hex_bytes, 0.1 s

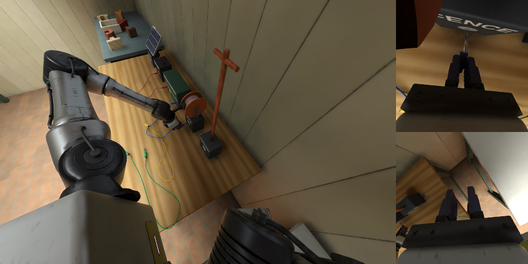R 135 342 -35, 48 88 1, 2 0 -100, 23. L -110 619 443, 35 92 18, 46 0 -89, 13. Base. Head 63 57. Camera 680, 0 84 54, 100 0 0

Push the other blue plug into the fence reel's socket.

800800800800800800C1C81980680A800800800FFF800800800800800
